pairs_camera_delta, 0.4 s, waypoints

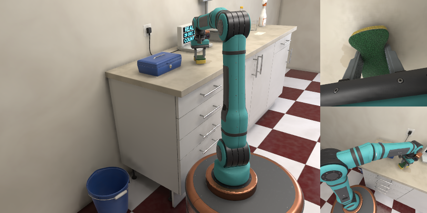R 263 -320 1705, 7 90 44, -100 9 -3, 41. Camera 1421, -6 -90 -44

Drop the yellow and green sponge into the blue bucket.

position x=-45 y=-84 z=-68 rotation rx=+0.0 ry=+0.0 rz=+0.2 grip=-2
